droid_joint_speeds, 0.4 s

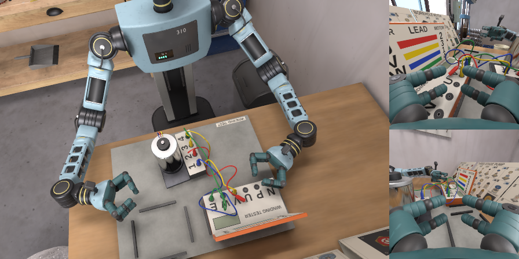R joints 36 30 2 68 112 -82 11, 602 -250 158, 36 93 1, 93 -36 10, 23, tips 19 -20 109, 19 20 109, -19 20 109, -19 -20 109. L joints 49 25 -29 63 113 -59 18, 663 96 124, 38 -92 -12, -92 -38 1, 23, tips 19 20 109, 19 -19 109, -19 -19 109, -19 19 109. Torso joints 597. Base. Camera 818 -99 848, -47 9 -88, 31 95 -7

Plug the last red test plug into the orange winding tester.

[0.00, 0.00, 0.00, 0.00, 0.00, 0.00, 0.00, 0.79, 0.000, 0.000, 0.000, 0.000, 0.000, 0.000, 0.000, 0.000, 0.000, 0.000, 0.000, 0.000, 0.02, 0.01, 0.01, -0.02, 0.00, -0.03, -0.01, 0.80, 0.000, 0.000, 0.000, 0.000, 0.000, 0.000, 0.000, 0.000, 0.000, 0.000, 0.000, 0.000, 0.000, 0.000, 0.000, 0.000]
